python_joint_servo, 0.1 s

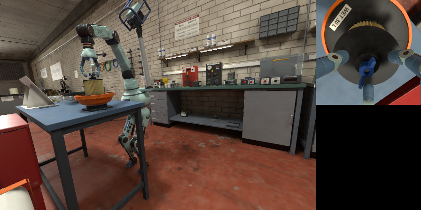R joints -30 29 71 -4 73 17, 496 280 1082, 0 1 -100, 97 23 1, 62, tips 0 -39 147, 34 20 147, -34 19 147. Torso joints 272. Base. Camera 892 1106 1008, -77 -61 -18, -61 79 -7
arm.servo_j([-0.518, 0.502, 1.245, -0.065, 1.266, 0.300])
arm.gripper.move(0.062)
arm.move_thumb(0.000, -0.039, 0.147)
arm.move_index(0.034, 0.020, 0.147)
arm.move_middle(-0.034, 0.019, 0.147)
torso.move(0.272)
base.move(0.000, 0.000, 0.000)

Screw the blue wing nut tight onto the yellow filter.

arm.servo_j([-0.522, 0.525, 1.195, -0.065, 1.294, 0.286])
arm.gripper.move(0.063)
arm.move_middle(-0.034, 0.020, 0.147)
